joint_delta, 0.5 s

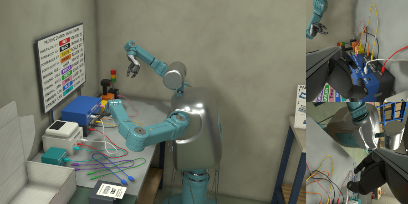R joints 129 47 -76 62 146 -116 -116, 519 -270 292, 28 50 -82, -87 50 0, 15, tips 15 26 124, 15 68 125, 6 44 74. L joints 123 64 -90 119 100 -39 -57, 574 156 177, 75 -13 -65, 14 99 -4, 17, tips 17 -23 107, 17 -68 108, 6 -43 74. Torso joints 142. Base. Camera -10 1694 974, 17 -90 -40, -98 -20 4

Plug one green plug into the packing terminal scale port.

R500499500500500500501501t500500500i500499500m500500500 L500500500500500500500496t500497499i500502500m500500500 B501493501
